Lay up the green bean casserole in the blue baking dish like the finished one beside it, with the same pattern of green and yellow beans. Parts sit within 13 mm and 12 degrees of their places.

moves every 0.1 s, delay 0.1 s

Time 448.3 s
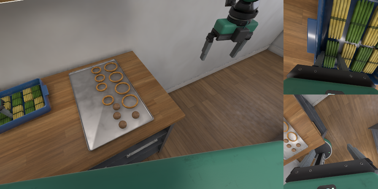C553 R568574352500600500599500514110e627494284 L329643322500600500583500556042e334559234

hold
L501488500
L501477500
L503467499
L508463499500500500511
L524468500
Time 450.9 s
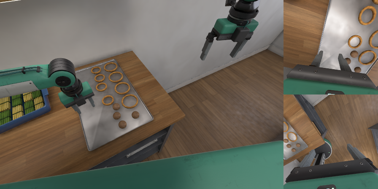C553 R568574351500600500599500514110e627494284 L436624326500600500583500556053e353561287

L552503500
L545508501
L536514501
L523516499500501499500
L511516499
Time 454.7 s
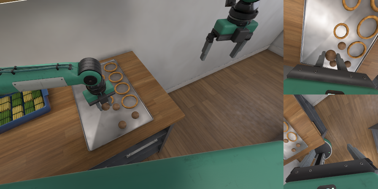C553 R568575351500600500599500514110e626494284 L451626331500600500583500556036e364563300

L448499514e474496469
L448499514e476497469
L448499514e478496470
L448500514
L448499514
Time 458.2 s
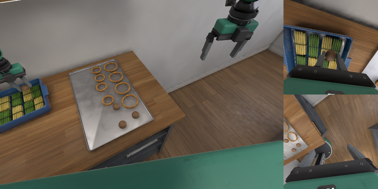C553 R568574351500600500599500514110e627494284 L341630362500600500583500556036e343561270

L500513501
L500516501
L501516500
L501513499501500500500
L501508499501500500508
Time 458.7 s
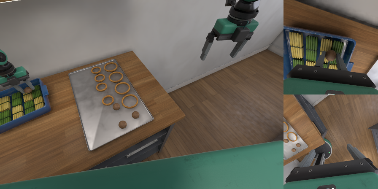C553 R568574351500600500599500514110e627494284 L341638362500600500583500556036e344564271

hold
L501500499
hold
hold
hold
L500488499
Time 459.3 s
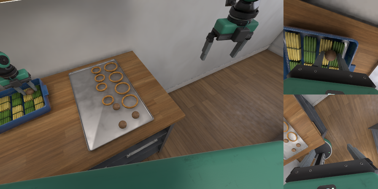C553 R568574351500600500599500514110e627494284 L341639362500600501583500556044e344564271

L502478499
L508470497e498487498
L517468493499500501509
L531474488
L544485484500500500500
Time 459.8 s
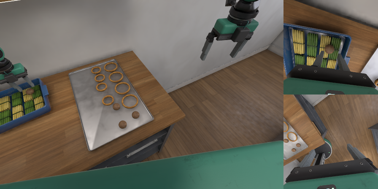C553 R568574351500600500599500514110e627494284 L344628361499600500583500556053e342560269

L550492482
L551497481
L551499481e500499500
L551499481e501497503
L551499482
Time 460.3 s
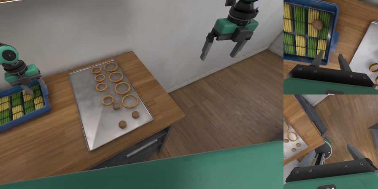C553 R568574351500600500599500514110e627494284 L370625352499600500583501556053e340559264

L552500481
L552499481
L551500481
L550500481
L551499481e510500521
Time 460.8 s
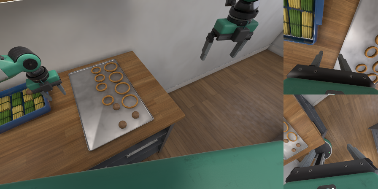C553 R568574351500600500599500514110e627494284 L397625343499600501583500556053e342559268

L551499481e512498524
L551499482
L551499481
L551499481
L551500481
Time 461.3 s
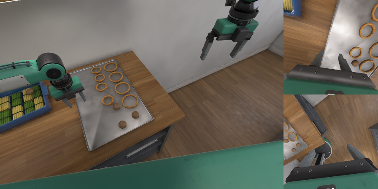C553 R568574351500600500599500514110e627494284 L427625332499600500583501556053e350560284

L551500482
L551499481e529504535
L550499481e531501535
L550501481499500499500
L549503482
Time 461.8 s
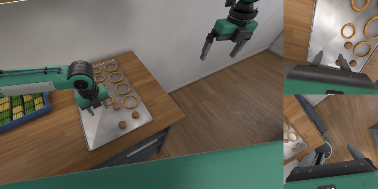C553 R568575351500600500599500514110e626494284 L454625322499600500583501556053e367563303

L543508484
L535514486
L522517491
L510516495
L502511497
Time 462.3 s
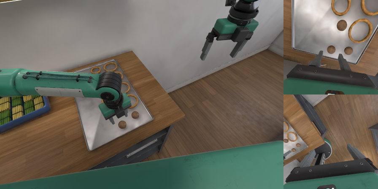C553 R568574351500600500599500514110e626494283 L472631316499600500583501556053e380569312

L500505498
hold
hold
hold
hold
L499500499
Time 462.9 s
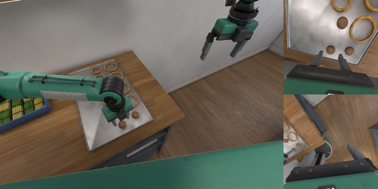C553 R568574351500600500599500514110e626494284 L473634316500600500583500556053e381570312

L498500499
hold
L498499499
hold
hold
L500508499501500500497
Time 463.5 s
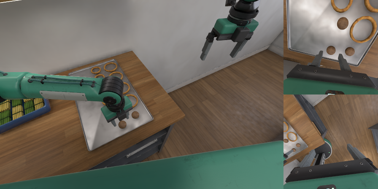C553 R568574351500600500599500514110e626494284 L472634316500600500583500556053e380570312

L501517499501500500496e502507500
L501521498
L500519499500500500497
L499515499
L499509499500500500497
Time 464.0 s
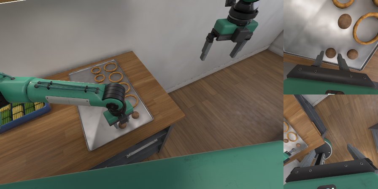C553 R568575351500600500599500514110e626494284 L473642315499600500583500556046e381575312

hold
L500501499501500499497
hold
L499499499500500500497
hold
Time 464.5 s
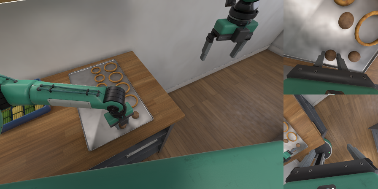C553 R568575351500600500599500514110e626494284 L473645316500600501583500556040e381576311

hold
L499489499500500500497
L498478499
L494467500
L487463502e487476496
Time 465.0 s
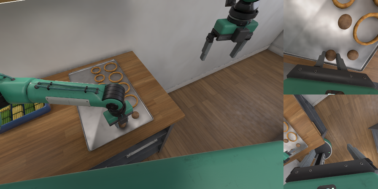C553 R568575351500600500599500514110e626494284 L472639315500600500583500556036e380572311

L473466504e474475486
L458473507e462479474
L449484509e456487465
L445493511e458490461
L445498511
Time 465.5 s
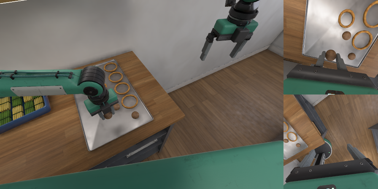C553 R568575351500600500599500514110e626494284 L456625319500600500583500556036e365563301

L445499511
L445500510
L445500511
L446500511
L446499511e481495464
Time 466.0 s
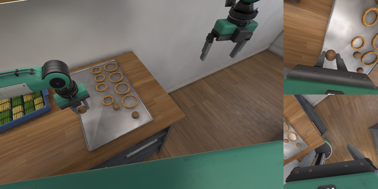C553 R568575351500600500599500514110e627494284 L427625325500600500583500556036e347561279

L446499510e484495466
L445499510e487496469
L446500510e489497472
L446499511e492497477
L446499511
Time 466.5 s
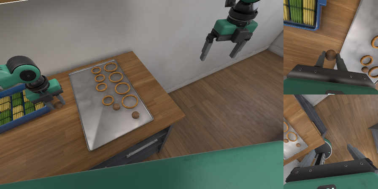C553 R568575351500600500599500514110e627494284 L398625331500600500583500556036e339558260

L446499511
L446499510
L446499510
L446499511
L446499511
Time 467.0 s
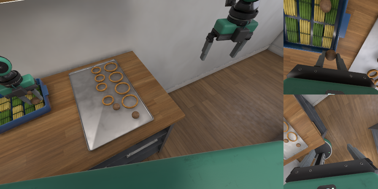C553 R568574352500600500599500514110e627494284 L368625338501600500583500556036e336558251

L447499511e500497502
L447499511
L446499511
L447500510
L453503509
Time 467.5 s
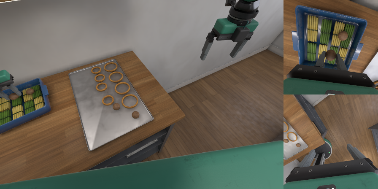C553 R568574352500600500599500514110e627494284 L336625345501600500583500556036e337558253

L461506508
L473509506
L484511503
L494509501
L499504500
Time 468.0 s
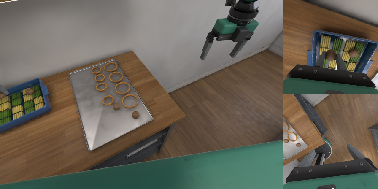C553 R568574351500600500599500514110e627494284 L320630348500600500583500556036e338560258

hold
L501499499
hold
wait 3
L502498499
L503498499
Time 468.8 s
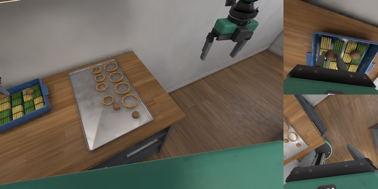C553 R568574351500600500599500514110e627494284 L320630348500600500583500556036e338560258

hold
hold
hold
L500506499e501499505
L500512499
L501515499
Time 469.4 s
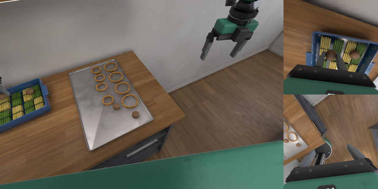C553 R568574351500600500599500514110e627494284 L320631348500600500583500556036e338560258

L501515499501500500500
L501513499
L501508499500500500508
hold
L501500499
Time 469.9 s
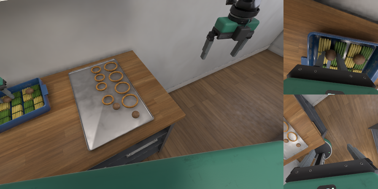C553 R568573351500600500599500514110e627494283 L320638348500600500583500556044e339561259

hold
hold
hold
L501488499
L502477499
L509469498
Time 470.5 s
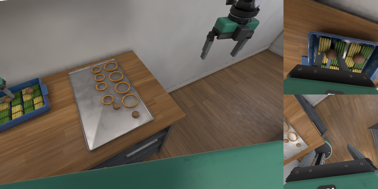C553 R568573351500600500599500514110e627494283 L320634348500600500583500556044e339560258

L520468497500500501509
L536475495
L549484494500500500500
L555493493e498495495
L556497493
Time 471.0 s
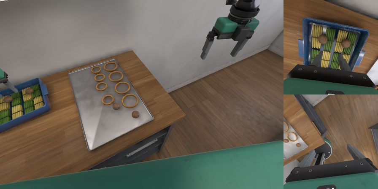C553 R568573351500600500599500514110e627494284 L337624346499600500583500556053e337558254

L557499493
L557499493
L556500493
L556500493
L556500493e504499515
